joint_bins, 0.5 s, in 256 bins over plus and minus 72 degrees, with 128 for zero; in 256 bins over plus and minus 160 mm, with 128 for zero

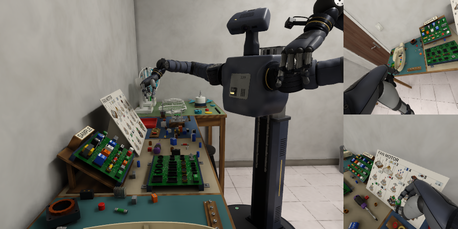R joints 69 104 -60 127 94 -50 49, 429 -359 231, 10 46 -88, 98 -22 0, 5, tips 15 32 124, 16 60 125, 7 44 65, -10 43 57, -22 41 52. L joints 70 114 -30 128 109 -82 24, 315 406 344, 0 0 -100, -100 0 0, 72, tips 15 12 123, 15 -106 124, 6 -44 75, -10 -40 66, -22 -39 60. Torso joints 636. Base. Camera 906 815 401, -45 -87 -21, -88 47 -3

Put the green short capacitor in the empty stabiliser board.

128 103 136 132 132 117 116 0 128 128 128 128 128 128 128 128 128 128 128 128 128 128 128 128 128 128 128 128 128 128 190 128 128 128 128 128 128 128 128 128 128 128 128 128 128 128 128 128 128 128
